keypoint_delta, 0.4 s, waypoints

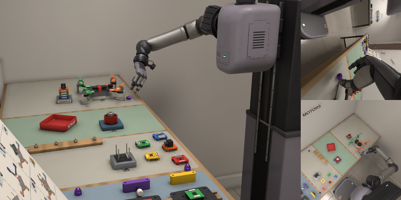R -72 478 1627, -49 85 -20, 37 -1 -93, 22, tips 12 16 105, 13 63 106, 5 37 63, -8 34 55. Base. Camera 523, 0 31 95, 100 1 0

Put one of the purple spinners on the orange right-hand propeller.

R498504499498500505501500496t500499500i500501500m500500500r500500500 B500500500
